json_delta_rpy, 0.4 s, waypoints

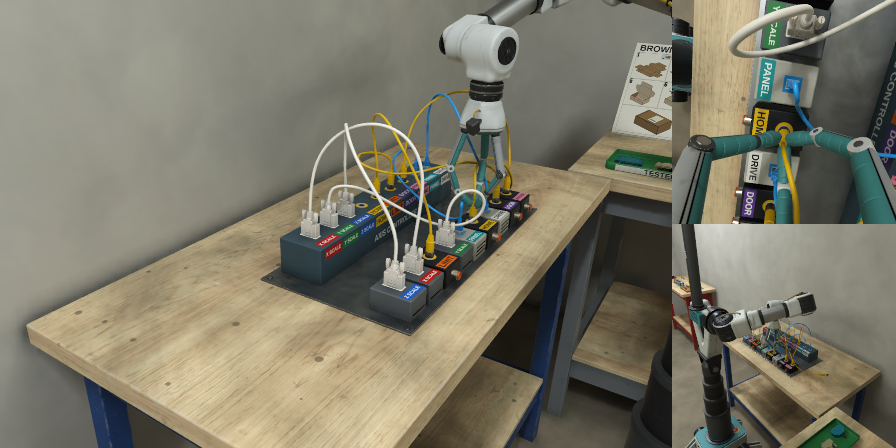R 437 -38 87, 1 0 -100, 94 -35 1, 4, tips 0 -9 198, 6 5 198, -6 4 197. Base. Camera 31 1012 532, 52 -75 -41, -82 -57 0

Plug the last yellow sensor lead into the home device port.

{"arm": {"position": {"x": -0.4, "y": -1.0, "z": -19.9}, "rotation": {"roll": -0.1, "pitch": 0.2, "yaw": 0.0}, "grip": 0.01, "thumb": {"thumb_x": 0.0, "thumb_y": 13.1, "thumb_z": -4.4}, "index": {"index_x": -14.5, "index_y": -9.2, "index_z": -6.0}, "middle": {"middle_x": 14.7, "middle_y": -9.2, "middle_z": -5.9}}, "base": {"forward": -0.1, "left": -0.1, "turn_left": 0.0}}
